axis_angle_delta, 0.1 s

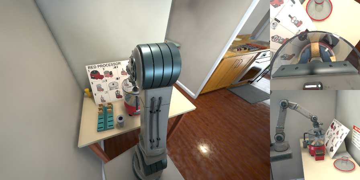R 494 -192 214, 23 -34 -91, -84 -54 -2, 41. Base. Camera -2 110 684, 66 -36 -66, -48 -88 0

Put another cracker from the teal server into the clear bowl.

position: 0.1 0.1 1.1; rotation: -0.52 -0.02 0.85 0.1
